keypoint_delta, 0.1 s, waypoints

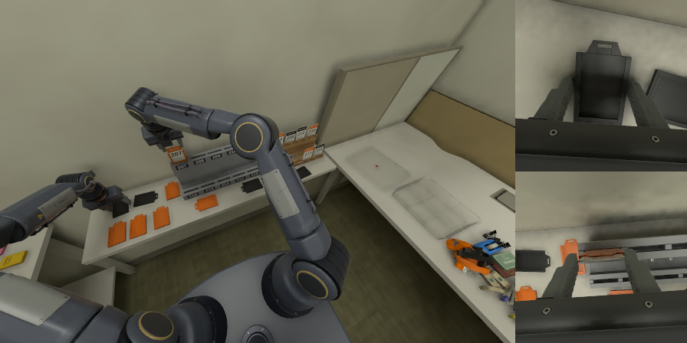R -325 453 487, -14 94 32, 92 0 40, 53. L -596 669 349, -10 98 18, 88 0 48, 65. Base. Camera 685, 0 78 63, 100 0 0

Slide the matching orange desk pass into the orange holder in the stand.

R499518499506501503497501498 L500500500500500501500500501 B500500500
